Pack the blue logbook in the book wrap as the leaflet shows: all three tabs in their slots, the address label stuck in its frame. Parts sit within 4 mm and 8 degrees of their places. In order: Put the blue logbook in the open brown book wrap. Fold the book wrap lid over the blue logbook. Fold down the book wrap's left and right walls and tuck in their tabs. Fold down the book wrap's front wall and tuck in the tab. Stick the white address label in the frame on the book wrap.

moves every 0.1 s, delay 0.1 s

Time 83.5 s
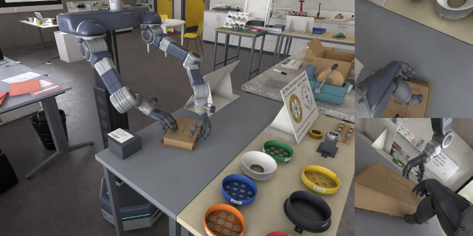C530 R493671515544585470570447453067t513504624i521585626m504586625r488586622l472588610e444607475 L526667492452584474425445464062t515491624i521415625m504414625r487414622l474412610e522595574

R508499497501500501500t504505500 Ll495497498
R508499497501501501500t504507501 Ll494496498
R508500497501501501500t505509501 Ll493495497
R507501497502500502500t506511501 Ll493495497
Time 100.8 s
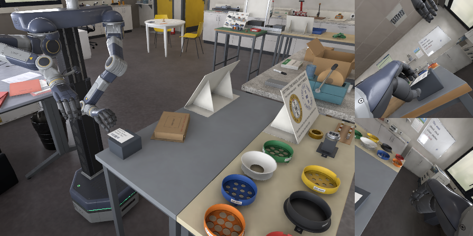C530 R402615453518597482567474430000t514548622i521552626m505549625r488551622l473553609e298550481 L413660504561559447456581538030t515476625i521431625m504430625r487430621l473428609e419596557

L517501487e514505506
L520501485e516506507
L518501486e513505506
L510500493e507503504
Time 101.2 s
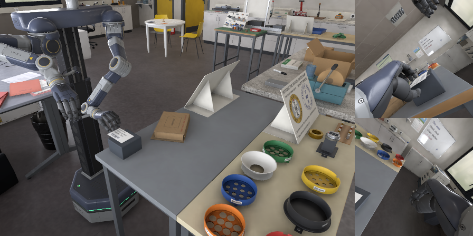C530 R402615453518597482567474430000t514548622i521552626m505549625r488551622l473553609e298550481 L420661498561559447456581538030t515476625i521431625m504430625r487430621l473428609e424597559

L503499499
hold
Lt500495500i500503501m500503501r500503500l500504500
Lm500504501r500504500l500505500
